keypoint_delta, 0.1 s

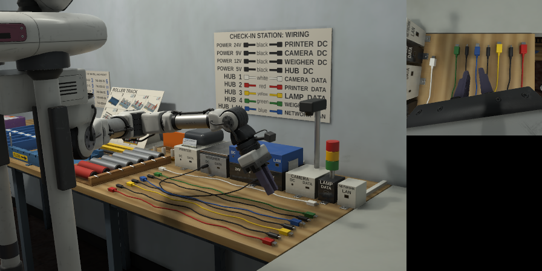R 177 433 1263, 44 87 -23, -47 0 -88, 21. Base. Camera 523, -1 21 98, 100 4 0

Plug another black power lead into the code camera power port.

R512514473495499480483499488 B500500500
